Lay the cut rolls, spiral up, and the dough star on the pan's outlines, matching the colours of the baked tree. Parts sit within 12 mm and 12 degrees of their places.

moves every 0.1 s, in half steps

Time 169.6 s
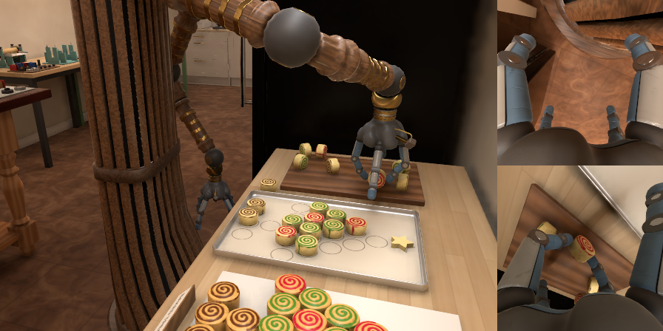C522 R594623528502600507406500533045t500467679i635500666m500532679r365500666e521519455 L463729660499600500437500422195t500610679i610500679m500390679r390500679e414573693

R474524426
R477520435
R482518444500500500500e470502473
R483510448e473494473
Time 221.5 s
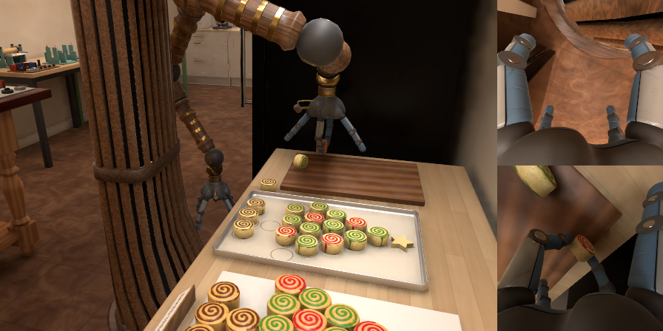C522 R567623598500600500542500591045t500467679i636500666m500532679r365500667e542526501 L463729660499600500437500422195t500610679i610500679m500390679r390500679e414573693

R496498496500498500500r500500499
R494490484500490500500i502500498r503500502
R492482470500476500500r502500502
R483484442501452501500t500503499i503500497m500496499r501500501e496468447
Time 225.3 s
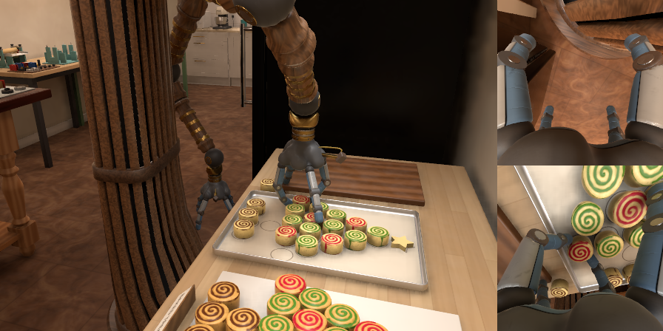C522 R538633511500600495403499477046t500467679i636500666m500532679r365500666e508498438 L463729660499600500437500422195t500610679i610500679m500390679r390500679e414573693

R499494501t500498500m500502500
R499480501t500497500m500503500
R496462504t500497500m500503500
R488440516501500499500m500503500
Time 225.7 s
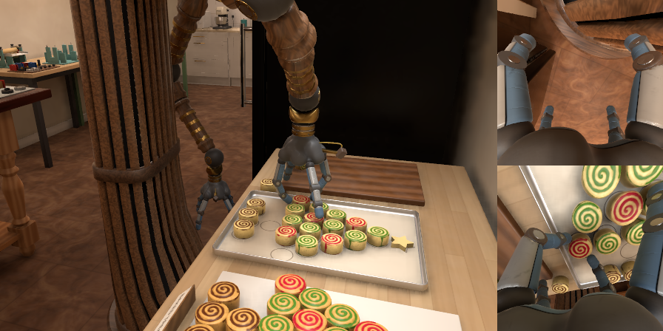C522 R538628511501600495403499477052t500464679i636500666m500535679r365500666e508495438 L463729660499600500437500422195t500610679i610500679m500390679r390500679e414573693

R473426535i505500496r495500496
R456438561503500500500i507500494r492500494
R443462580i508500494r491500493
R442484585504500502500i506500495r494500495
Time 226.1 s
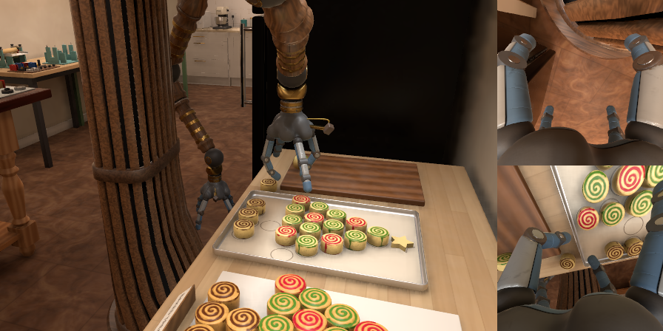C522 R529616524501600496403501477055t500463679i642500661m500537679r358500661e510491439 L463729660499600500437500422195t500610679i610500679m500390679r390500679e414573693

R446496578i504500497r497500497
R454500563
R462498550503500500500r497500497
R471498537
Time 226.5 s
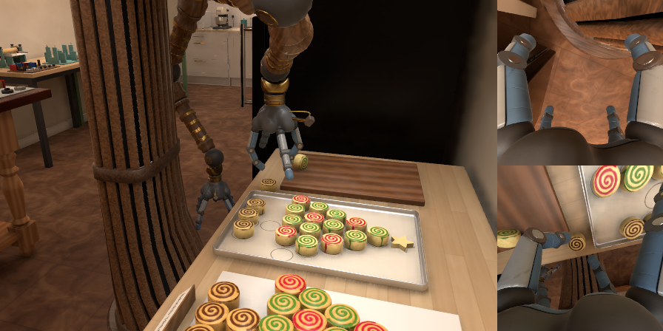C522 R519615538501600499403501477055t500463679i646500658m500537679r358500661e516500445 L463729660499600500437500422195t500610679i610500679m500390679r390500679e414573693

R480500526
R488500516501500501500r495500496
R492500510
R496500504r497500497
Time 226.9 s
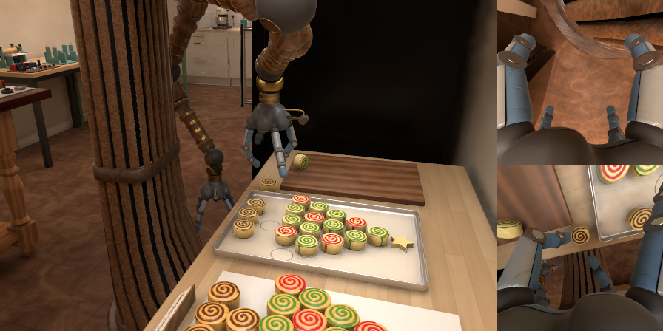C522 R516615542500600499403500477055t500463679i646500658m500537679r354500658e518503448 L463729660499600500437500422195t500610679i610500679m500390679r390500679e414573693

Rr500500499
hold
hold
Rr499500500
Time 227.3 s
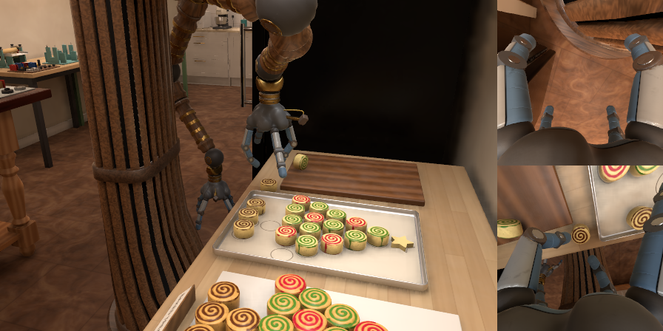C522 R516615542500600500403500477055t500463679i646500658m500537679r355500657e518503448 L463729660499600500437500422195t500610679i610500679m500390679r390500679e414573693

hold
hold
R499500501
hold
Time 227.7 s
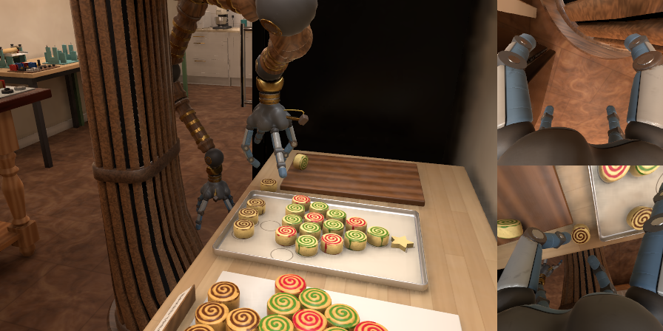C522 R516615543500600500403500477055t500463679i646500658m500537679r354500657e518503448 L463729660499600500437500422195t500610679i610500679m500390679r390500679e414573693

R499498501
hold
R497502500t500499500m500502500
R497518500
R497538500
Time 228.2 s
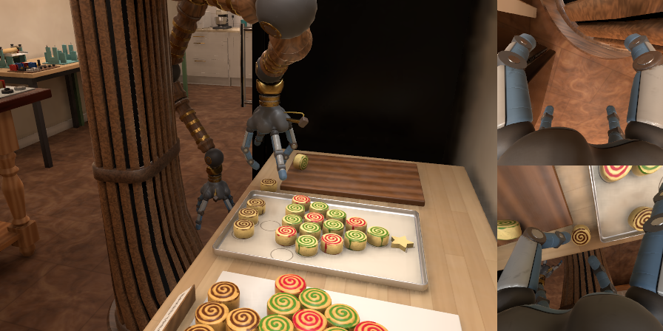C522 R516618543500600499403500478057t500462679i646500658m500539679r354500657e518504448 L463729660499600500437500422195t500610679i610500679m500390679r390500679e414573693

R497554500
R499562499
R497552500
R497536500501498499500
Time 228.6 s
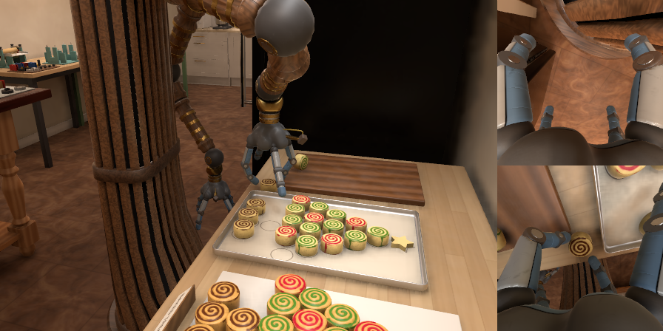C522 R516630542500600500403500477058t500462679i646500658m500539679r354500657e518513450 L463729660499600500437500422195t500610679i610500679m500390679r390500679e414573693

R499522501
R494512500t500498500
R494512500t500497501
hold
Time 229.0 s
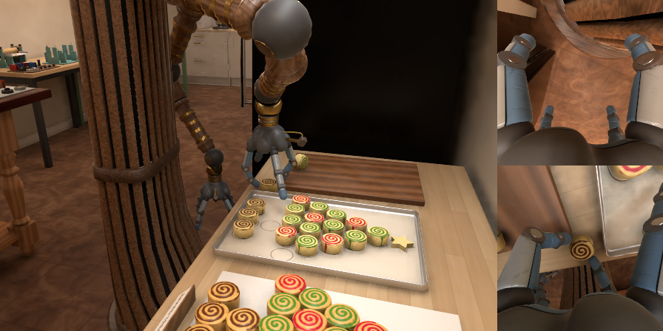C522 R517632543503600500403503477056t500464677i646500658m500539679r354500657e517514450 L463729660499600500437500422195t500610679i610500679m500390679r390500679e414573693

Rt500496502
R494510500500500506500t500496503
Rt500495503
hold
R494508500t500494504
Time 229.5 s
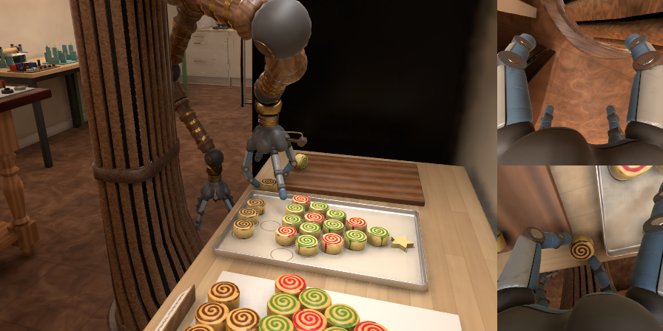C522 R517632543502600501403503477056t500464677i646500658m500539679r354500657e517514450 L463729660499600500437500422195t500610679i610500679m500390679r390500679e414573693

R494494500t500493504
R494478500498504504500
R497464500498528504500
R497456500500554503500t500502499
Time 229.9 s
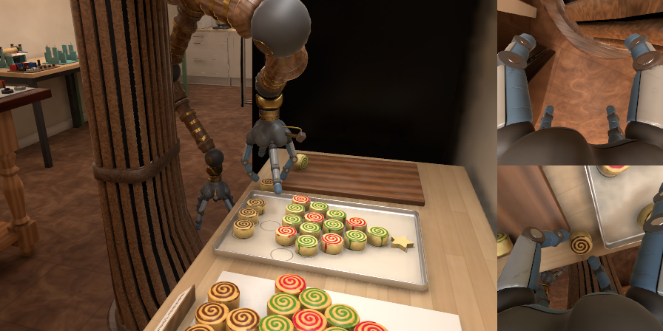C522 R516626542500600500400500492062t500457681i646500658m500539679r354500657e516513448 L463729660499600500437500422195t500610679i610500679m500390679r390500679e414573693

R496464501501568501500t500504498e453538472
R496474501500574500500e449552476
R497478500500576500500e450554483
R500478500500574500500e454548488
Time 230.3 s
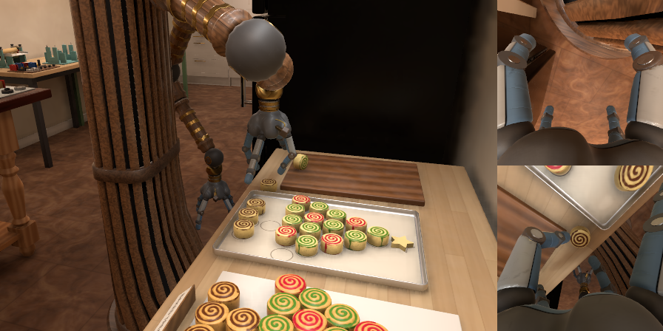C522 R516620542500600501412500548059t500461679i646500658m500539679r354500657e505523443 L463729660499600500437500422195t500610679i610500679m500390679r390500679e414573693

R499480501500566500500e458548495
R499482501499558499500
R499486501499548499500
R499490501499540501500
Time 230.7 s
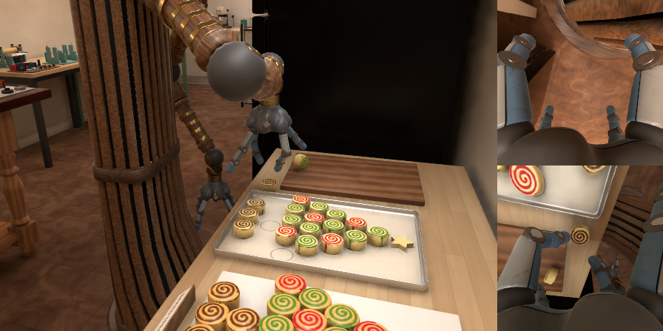C522 R516616542500600500440500580059t500461679i646500658m500539679r354500657e496532441 L463729660499600500437500422195t500610679i610500679m500390679r390500679e414573693

R499492501499530501500
R497494500500520500500
R497496500500512500500
R499496501500506500500
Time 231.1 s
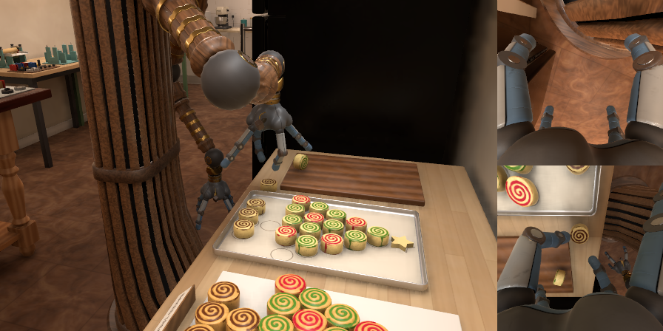C522 R516615542500600500452500588059t500461679i646500658m500539679r354500657e493536442 L463729660499600500437500422195t500610679i610500679m500390679r390500679e414573693

hold
hold
hold
R499512499
R499528499
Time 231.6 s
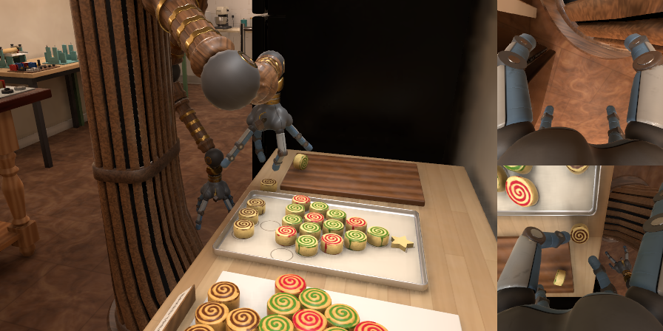C522 R516616542500600500452500588058t500461679i646500658m500539679r354500657e493536442 L463729660499600500437500422195t500610679i610500679m500390679r390500679e414573693

R499544501
R499554501
R497552500
R497542500
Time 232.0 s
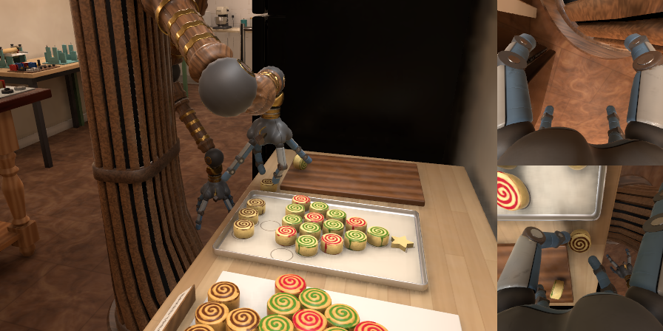C522 R516627542500600500452500588058t500461679i646500658m500539679r354500657e492540443 L463729660499600500437500422195t500610679i610500679m500390679r390500679e414573693

R497530500
R500520500
R499512501
R499506501
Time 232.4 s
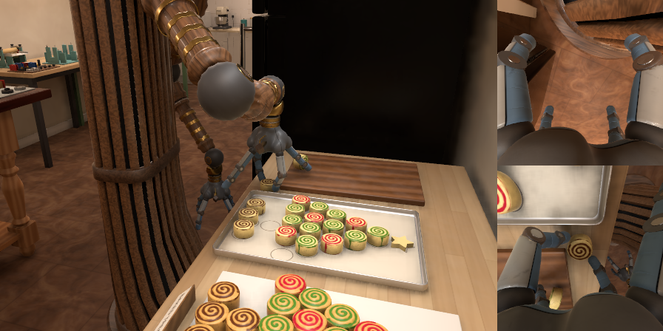C522 R516633542500600500452500588058t500461679i646500658m500539679r354500657e491541444 L463729660499600500437500422195t500610679i610500679m500390679r390500679e414573693

R497502500
hold
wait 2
Rt500506500m500494500
hold
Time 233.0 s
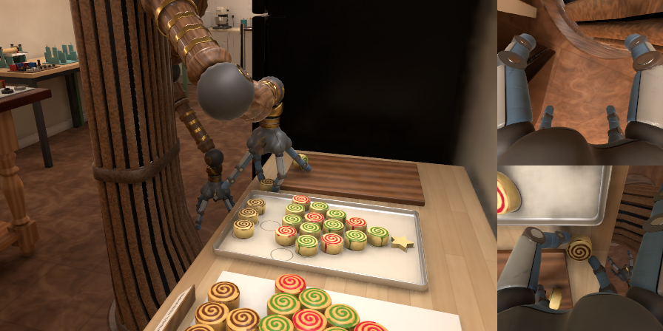C522 R516633542500600500452500588057t500462679i646500658m500538679r354500657e491542444 L463729660499600500437500422195t500610679i610500679m500390679r390500679e414573693

R499500501t500506500m500494500
Rt500501499m500497499
Rt500504498i499500501m500494497r502500501
Ri496500503r504500504
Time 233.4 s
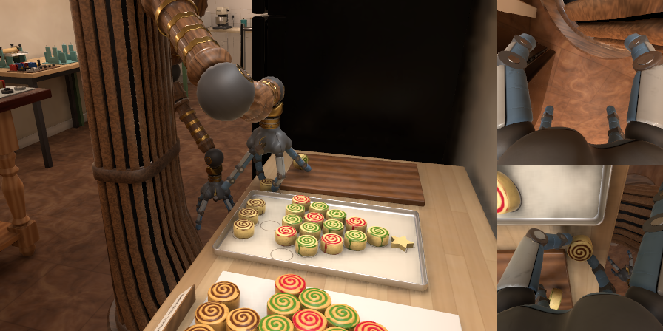C522 R516633542500600500452500588049t500466679i645500658m500534679r356500659e491542444 L463729660499600500437500422195t500610679i610500679m500390679r390500679e414573693

R499494501t500505498i495500505m500495498r505500505
R497486500i495500504r503500503
R497480500i493500505r503500502
R499478501i493500505r502500502
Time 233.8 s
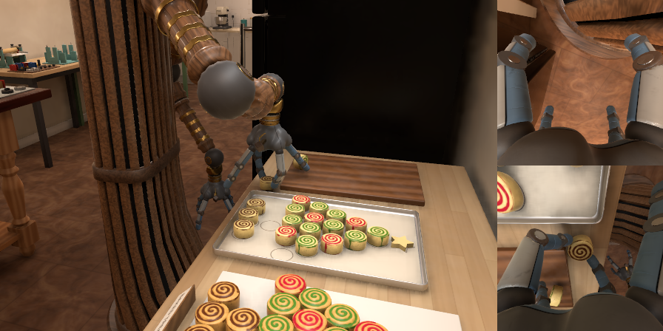C522 R516630542500600500452500588047t500467678i638500664m500534679r361500664e491541444 L463729660499600500437500422195t500610679i610500679m500390679r390500679e414573693

R499480501t500503499i494500505r502500501
Ri495500503r504500503
hold
Ri499500500r504500503
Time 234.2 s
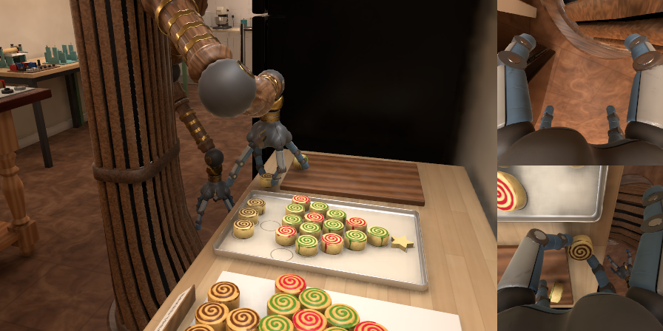C522 R516628542500600500452500588046t500467678i631500668m500533679r365500666e492540443 L463729660499600500437500422195t500610679i610500679m500390679r390500679e414573693

Ri499500500
R497490497499502499500
R498472491i501500500
R499464466501508499500e468478467
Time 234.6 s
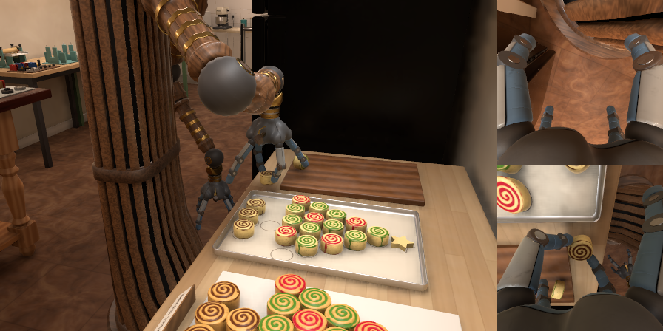C522 R516624541501600500454501589046t500468678i632500668m500533679r367500668e492539442 L463729660499600500437500422195t500610679i610500679m500390679r390500679e414573693

R497466428503518497500t500502500i502500499r500500499e427464439
R496474396503524495500i501500499r499500499e396450426
R495486381502526493500m500497499
R495496378502528493500t500502499
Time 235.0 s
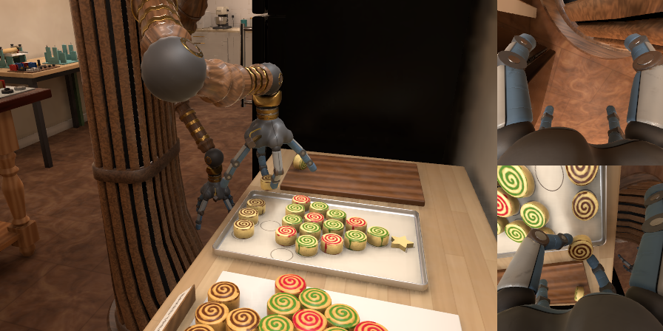C522 R516620517505600501471500596047t500467679i634500667m500533679r366500667e470528428 L463729660499600500437500422195t500610679i610500679m500390679r390500679e414573693

R495500378500530494500
R497502382500528494500
R497506392500526494500
R497520416499520496500i501500499r499500499
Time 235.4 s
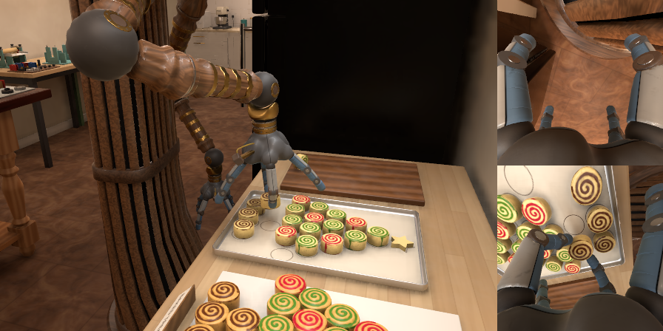C522 R515623490510600501493500600047t500467679i634500667m500533679r366500667e442517419 L463729660499600500437500422195t500610679i610500679m500390679r390500679e414573693

R499538448497512497500e453510502
R498544477499506499500
R499538496
R500526503
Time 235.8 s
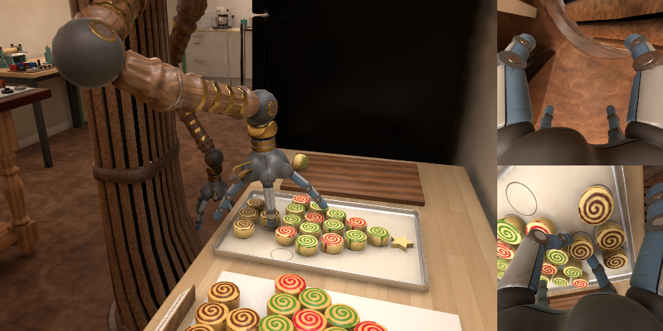C522 R515631487510599500496500600047t500467679i635500666m500533679r365500666e438521421 L463729660499600500437500422195t500610679i610500679m500390679r390500679e414573693

R500516503
R500506503
R500502503
hold
hold
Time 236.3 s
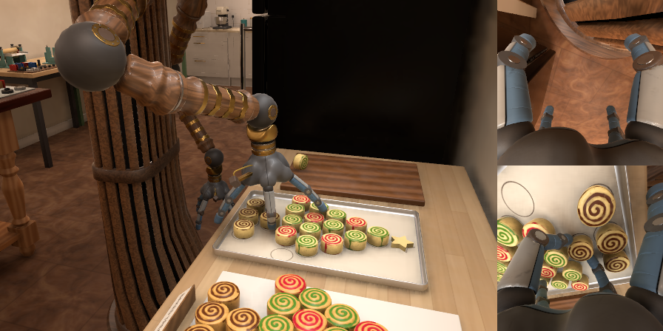C522 R515632487510599500496501600046t500467679i635500666m500533679r365500666e439522421 L463729660499600500437500422195t500610679i610500679m500390679r390500679e414573693

hold
R499498501t500501500m500499500
Rt500500501m500499500
R499496501t500499500m500501500
R500494503t500498500m500502500
R500480503t500497499m500503500
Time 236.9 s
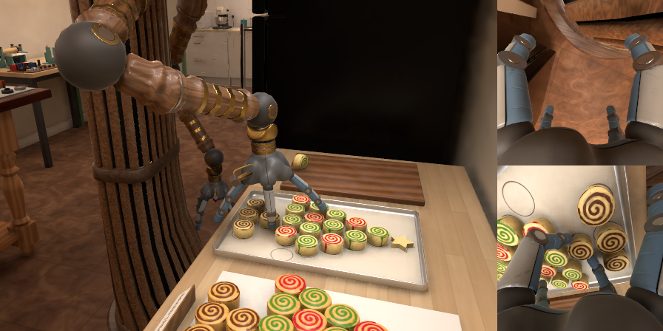C522 R516631487510599500496500600050t500465679i635500666m500535679r365500666e439522421 L463729660499600500437500422195t500610679i610500679m500390679r390500679e414573693

R500462506
R506440524500506500500i502500499r498500499
R513428550501512501500t500499500i506500496r494500496
R523442579500518503500i508500494r492500494
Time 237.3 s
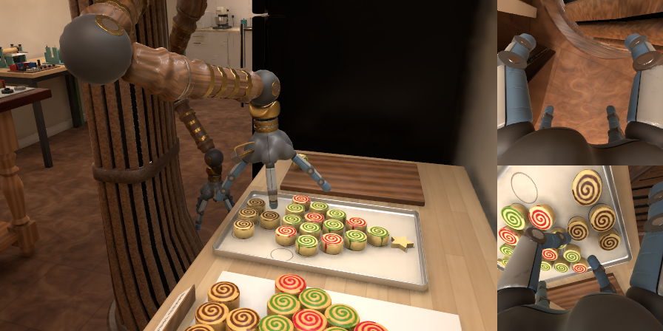C522 R518618494510600500502500600054t500463679i638500664m500537679r361500663e442519420 L463729660499600500437500422195t500610679i610500679m500390679r390500679e414573693

R533466602500522503500i507500494r493500494
R536484612500524503500i506500495
R535494614501526504500r497500497
R532498614501526504500
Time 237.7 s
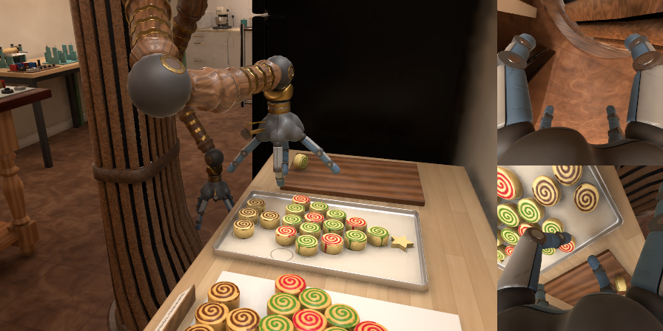C522 R526615518506600499522500598054t500463679i646500658m500537679r355500658e463536429 L463729660499600500437500422195t500610679i610500679m500390679r390500679e414573693

R532500614500524503500
R532500614500524503500
R532498614501526501500
R532498611501526501500
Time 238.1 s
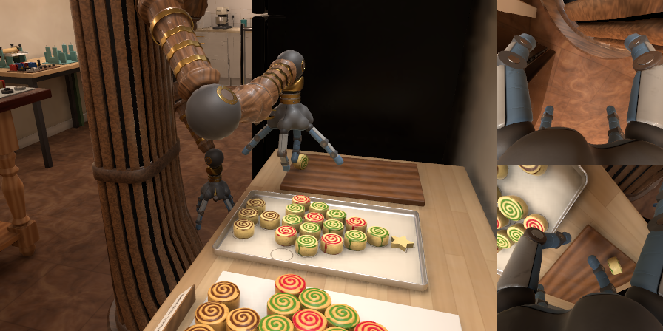C522 R533615543503600498541501591054t500463679i646500657m500537679r354500658e484553449 L463729660499600500437500422195t500610679i610500679m500390679r390500679e414573693

R532500608503524503500
R529500601501522501500e584512578
R525500591503520500500e599472556
R524498575503516500500e574478547
